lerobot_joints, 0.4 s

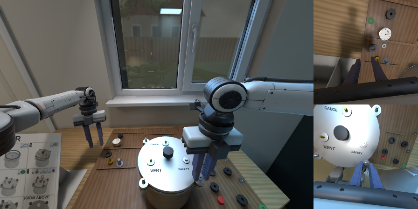R joints 115 44 -96 121 111 -91 -104, 355 -157 188, 1 0 -100, 0 -100 0, 21. L joints 100 18 -116 33 -60 97 26, 593 267 111, -20 -6 -98, 26 -97 0, 36. Torso joints 360. Base. Camera 162 -8 513, 91 -7 -41, -8 -100 0
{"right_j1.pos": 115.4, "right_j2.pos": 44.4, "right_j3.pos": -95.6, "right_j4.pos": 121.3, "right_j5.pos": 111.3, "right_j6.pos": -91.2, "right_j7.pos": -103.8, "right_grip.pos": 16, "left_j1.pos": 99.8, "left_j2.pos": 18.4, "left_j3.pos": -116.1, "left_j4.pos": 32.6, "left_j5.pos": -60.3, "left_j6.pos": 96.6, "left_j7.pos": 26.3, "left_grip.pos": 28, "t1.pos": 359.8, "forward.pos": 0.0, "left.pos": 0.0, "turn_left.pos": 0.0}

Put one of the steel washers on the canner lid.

{"right_j1.pos": 114.1, "right_j2.pos": 44.5, "right_j3.pos": -96.2, "right_j4.pos": 122.1, "right_j5.pos": 109.8, "right_j6.pos": -90.2, "right_j7.pos": -103.3, "right_grip.pos": 0, "left_j1.pos": 99.9, "left_j2.pos": 18.4, "left_j3.pos": -116.1, "left_j4.pos": 32.7, "left_j5.pos": -60.3, "left_j6.pos": 96.6, "left_j7.pos": 26.3, "left_grip.pos": 28, "t1.pos": 359.8, "forward.pos": -0.2, "left.pos": 0.0, "turn_left.pos": 0.0}
